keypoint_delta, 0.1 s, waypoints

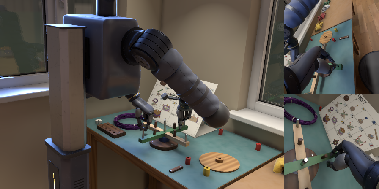R 209 575 1443, -1 100 0, 8 0 100, 10, tips 15 29 124, 16 64 125, 6 43 74, -10 40 66, -21 40 59. L 28 540 1305, -1 100 0, -95 -1 32, 0, tips 17 -38 124, 17 -56 125, 7 -45 63, -10 -43 55, -22 -42 51. Base. Camera 658, 1 28 96, 100 -4 0

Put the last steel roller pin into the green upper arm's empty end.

R502500497t500500500i500500500m500500499l499500500 L499501502496500504505500501t502491497i501509497r499500500l500500500 B500500500
